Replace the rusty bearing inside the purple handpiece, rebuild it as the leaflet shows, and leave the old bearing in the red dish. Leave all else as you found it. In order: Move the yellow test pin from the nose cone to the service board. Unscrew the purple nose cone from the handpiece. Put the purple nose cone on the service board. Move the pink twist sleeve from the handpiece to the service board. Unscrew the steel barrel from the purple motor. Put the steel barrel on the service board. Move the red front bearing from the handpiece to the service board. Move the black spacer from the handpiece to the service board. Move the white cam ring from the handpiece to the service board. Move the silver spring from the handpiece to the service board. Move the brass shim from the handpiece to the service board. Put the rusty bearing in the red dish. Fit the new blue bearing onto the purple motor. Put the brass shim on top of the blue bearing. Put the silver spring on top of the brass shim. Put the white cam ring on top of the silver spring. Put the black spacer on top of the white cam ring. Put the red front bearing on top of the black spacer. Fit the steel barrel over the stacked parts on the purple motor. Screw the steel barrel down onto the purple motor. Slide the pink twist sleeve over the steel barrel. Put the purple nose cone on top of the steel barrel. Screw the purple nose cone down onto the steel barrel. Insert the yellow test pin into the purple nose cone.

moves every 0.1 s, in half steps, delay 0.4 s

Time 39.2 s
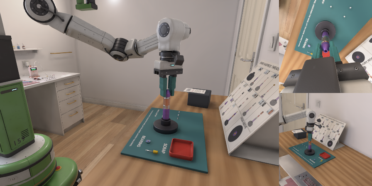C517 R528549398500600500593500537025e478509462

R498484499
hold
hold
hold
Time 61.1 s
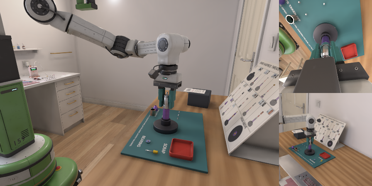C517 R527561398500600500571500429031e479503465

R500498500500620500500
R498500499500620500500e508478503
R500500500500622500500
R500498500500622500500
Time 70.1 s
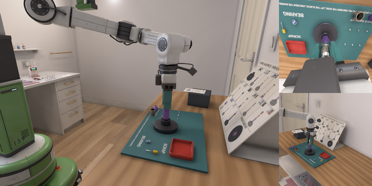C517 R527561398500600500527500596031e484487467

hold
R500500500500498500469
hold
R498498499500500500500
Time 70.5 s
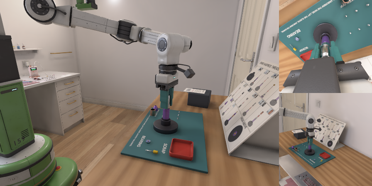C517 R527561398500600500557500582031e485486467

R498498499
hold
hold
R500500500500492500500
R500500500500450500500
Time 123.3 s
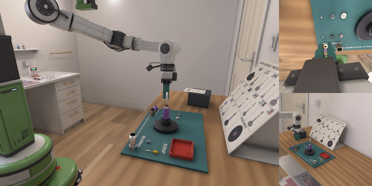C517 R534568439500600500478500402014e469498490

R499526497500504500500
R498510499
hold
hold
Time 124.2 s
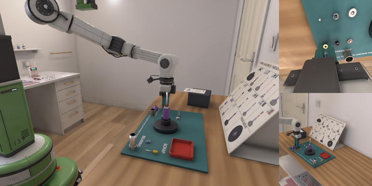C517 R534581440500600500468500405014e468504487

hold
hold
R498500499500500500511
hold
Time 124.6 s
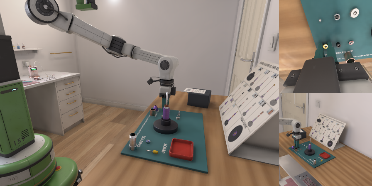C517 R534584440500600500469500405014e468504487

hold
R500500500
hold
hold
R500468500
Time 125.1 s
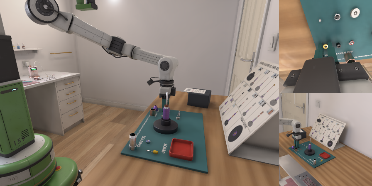C517 R534584440500600500469500405024e468504487

R500436500
R499412494
R497406486e512452515
R495398471e517448506
R494398458e521450497
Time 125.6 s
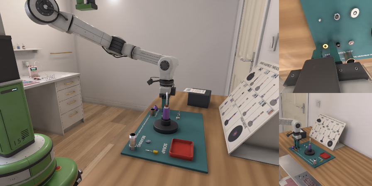C517 R534580440500600500469500405025e469502489

R491400447e526452486
R491406444e526454481
R488422433
R489444421
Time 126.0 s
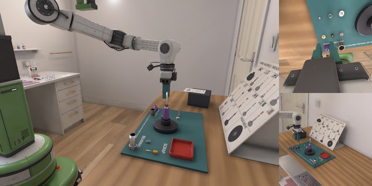C517 R533560436500600500469500405025e472492490

R487468406
R485488398e532494435
R484500402e528494437
R486506418
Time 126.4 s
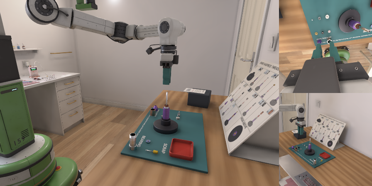C517 R531541423500600500469500405025e478484484

R493516448
R496522476
R499516494
hold
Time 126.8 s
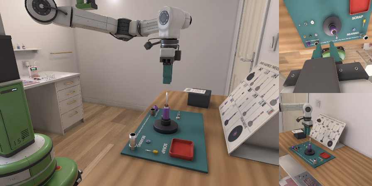C517 R528539403500600500469500405025e484483471

hold
hold
R500524500
R500550500
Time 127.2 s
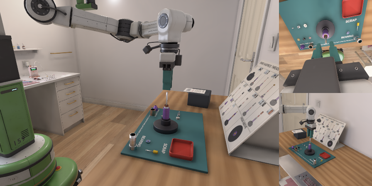C517 R527543398500600500469500405025e484485468

R498566499
R500564500
R500554500
R500538500e497512498
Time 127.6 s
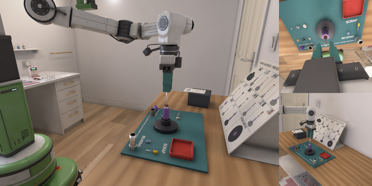C517 R528548398500600500469500405025e484488468

R498518499
hold
R500500500
hold
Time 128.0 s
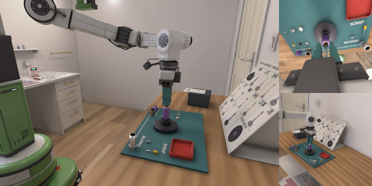C517 R528559398500600500469500405025e483494467

R500500500500500500488
hold
hold
hold
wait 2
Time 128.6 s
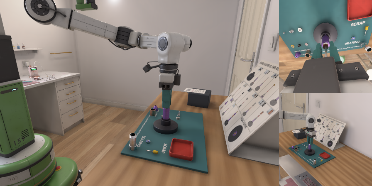C517 R528560398500600500469500405025e483494467

R500498500500500500496
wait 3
R500478500
R499456502
R499440502
R498440499
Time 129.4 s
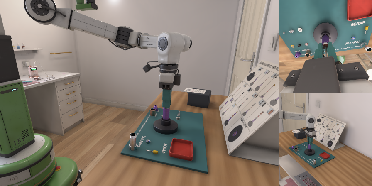C517 R528560398500600500469500405015e483494467

R500444500
R500452500
R497472501
hold
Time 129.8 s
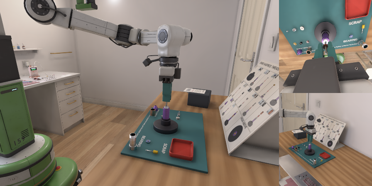C517 R528551398500600500469500405015e484489468

hold
hold
R508502469e509490475
R512504437
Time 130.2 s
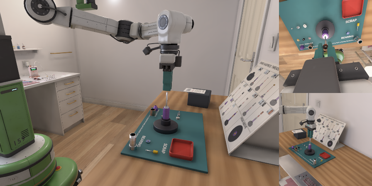C517 R527543398500600500469500405015e484486468

R515512410
R517524404
R518538402
R516552408
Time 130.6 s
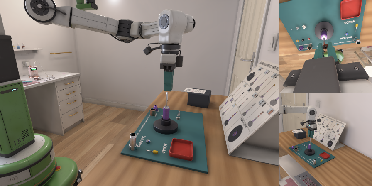C517 R529543391500600500469500405015e486485462

R515564422
R512570437
R509566456
R505558474e489520462
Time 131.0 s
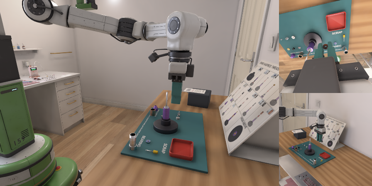C517 R532551372499600500469500405015e488488441

R503554488499502497500e491518477
R502554494e490520482
R499554497
R500546500
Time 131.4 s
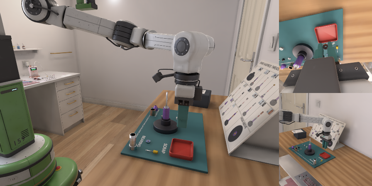C517 R534565362500600500469500405015e486493427

R500528500
hold
hold
hold
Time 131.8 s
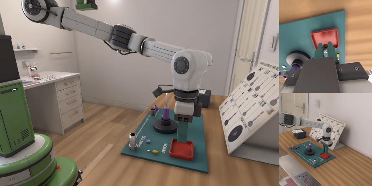C517 R534576361500600500468500405015e484497423

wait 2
R500514500
R500528500
R498530499
R498520499
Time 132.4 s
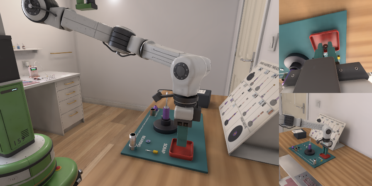C517 R534577361500600500468500405015e484498423

hold
R500502500
hold
hold
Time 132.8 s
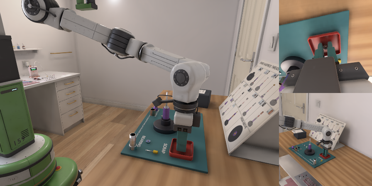C517 R534582361500600500468500405015e482500420

R500498500500500500510
hold
hold
hold
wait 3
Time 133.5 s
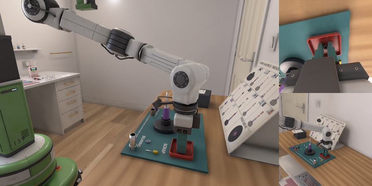C517 R535583360500600500468500405018e482500420

hold
R499474502
R496450502
R484438506
R464448515e514482564
R441466529e509494582
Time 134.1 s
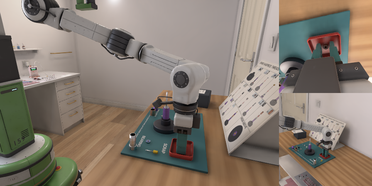C517 R534582361500600500468500405025e483500421

R420488536e502510587
R410502540e493522581
R414506538e490520572
R436516530
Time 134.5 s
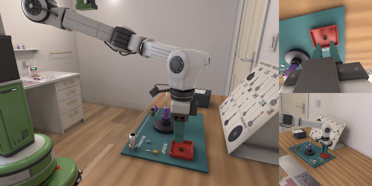C517 R530571363501600500468500405025e486496434

R458530518501498503500
R480540509
R492540502
R497526501
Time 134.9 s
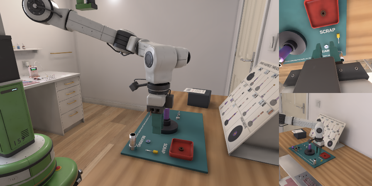C517 R512571371501600500468500405025e484500449

hold
hold
hold
R500512500
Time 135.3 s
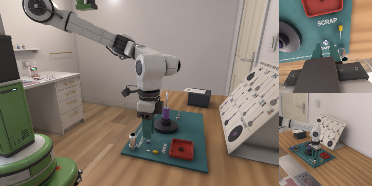C517 R508579372500600500469500405025e482505449

R498522499
R498524499
R500516500
R500508500
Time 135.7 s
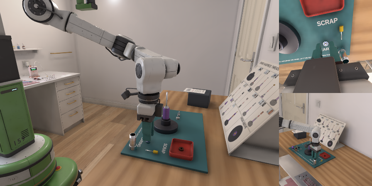C517 R508580372500600500469500405025e482505449

hold
hold
hold
R500498500498500499487
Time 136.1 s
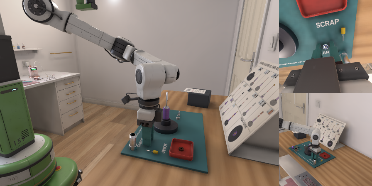C517 R508584372500600500469500405025e481507448

hold
R500500500500500500500
hold
hold
hold
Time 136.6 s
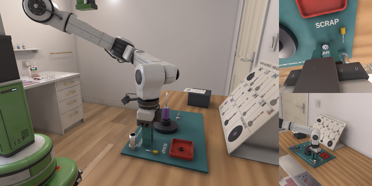C517 R508584372500600499469500405025e481507449

hold
R499498502500500500496
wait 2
R500500500
R500486500
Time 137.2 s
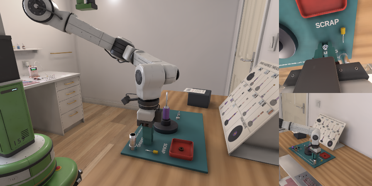C517 R508584372500600500469500405015e481507449

R500460500e511476505
R502434501e515464510
R502418504e516458515
R507410512e516456520
R514406519e514454523
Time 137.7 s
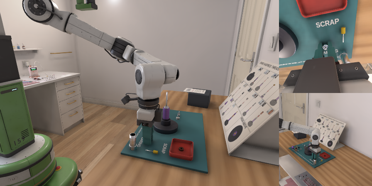C517 R508580372500600500469500405015e482505449

R518404524e513450525
R519406529
R526414538
R533430545
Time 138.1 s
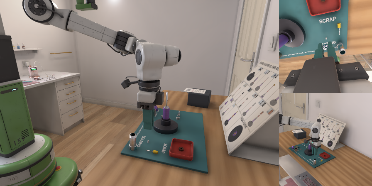C517 R510562375501600499469500405015e485496453

R543450556
R552472567e495476542
R551492566
R541506555
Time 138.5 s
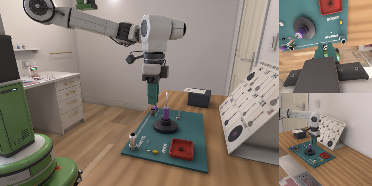C517 R515544382500600499468500405015e486487460

R527516536
R514522519
R505520508
R501510503
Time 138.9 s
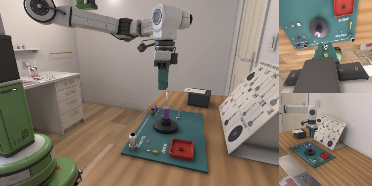C517 R524541394500600499469499405015e485484467

hold
hold
hold
R501500498
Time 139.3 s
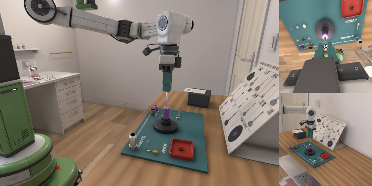C517 R527545398500600500469500405015e484486469

R501504498
R498508499
hold
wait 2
R500520500
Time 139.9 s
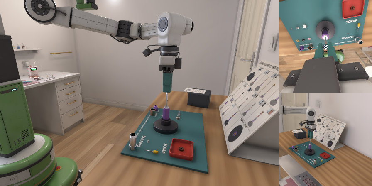C517 R527546398500600500469500405015e484487468

R500542500
R500556500e495522497
R500554500
R500542500
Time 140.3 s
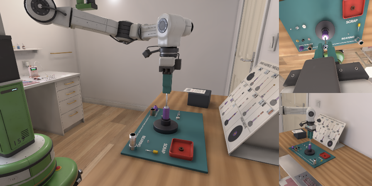C517 R527547398500600500469500405015e484488468

R500528500
R498514499
hold
hold
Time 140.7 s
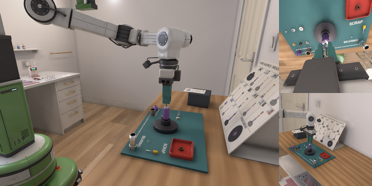C517 R527558398500600500469500405015e483493467

R500498500500500500510
hold
hold
hold
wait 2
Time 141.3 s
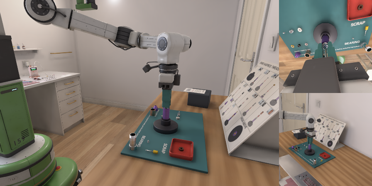C517 R527560398500600500469500405015e483494467

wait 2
R500470500
R500436500
R499408502
R500400504e510446511
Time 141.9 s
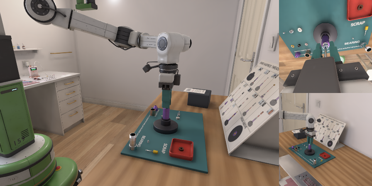C517 R527560398500600500469500405025e483494467

R503412521e505446522
R507436545e495466534
R510470573e482484555
R513500594
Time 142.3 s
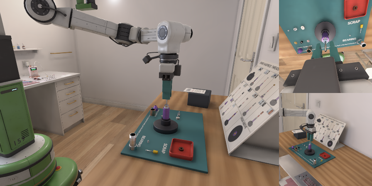C517 R527546398501600500469500405025e484485469

R515528600
R514544590
R511564579
R510578573e472532532
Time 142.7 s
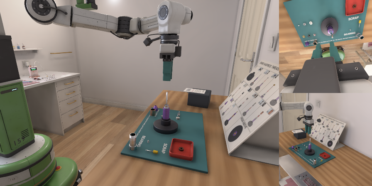C517 R529535409500600500469500405025e481481479

R509586568
R509584560
R507578545
R505570529
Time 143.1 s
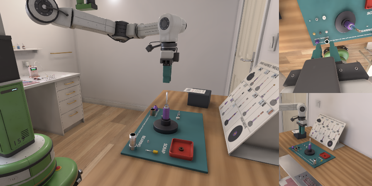C517 R532548429500600500469500405025e474488489

R502564515
R502564508
R501560503e498522489
R500550500
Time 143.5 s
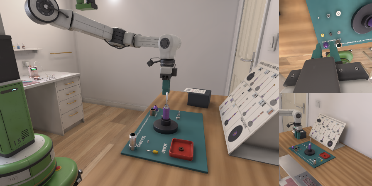C517 R534563439500600500469500405025e470496491

R500528500
R500510500
hold
hold
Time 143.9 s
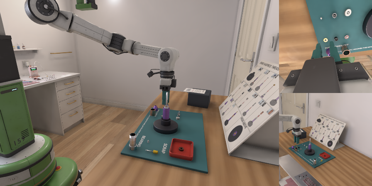C517 R534577441500600500469500405025e469501489

hold
hold
R500498500
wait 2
R498514499
R498528499
R498528499
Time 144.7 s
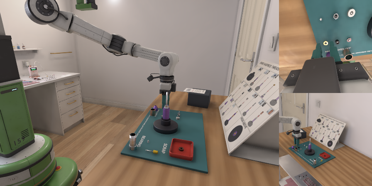C517 R534579441500600500469500405025e469502488

R500516500
R500506500
hold
hold
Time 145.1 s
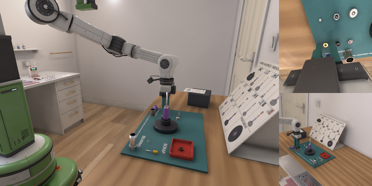C517 R534583440500600500469500405025e468504487

R500500500500502500486
hold
R500500500500500500500
hold
hold
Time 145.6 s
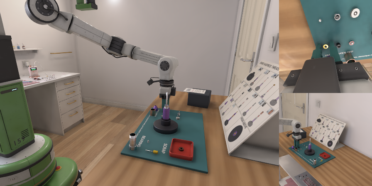C517 R534584440500600500468500405025e468505487

hold
hold
R498500499500500500497
hold
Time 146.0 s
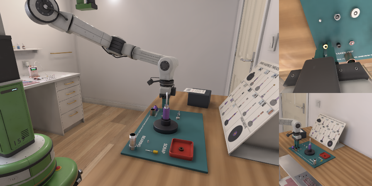C517 R534584440500600500468500405014e468504487

R500500500
hold
R500484500
R500454500
R499424497
R498410489e510454518
R496402476e514448511
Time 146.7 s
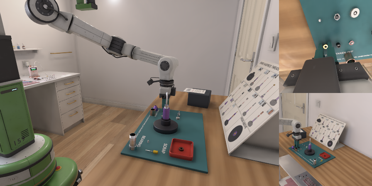C517 R534583440500600500468500405014e468504487

R493398462e519450500
R491400451e523454491
R491406444e528452482
R489418436
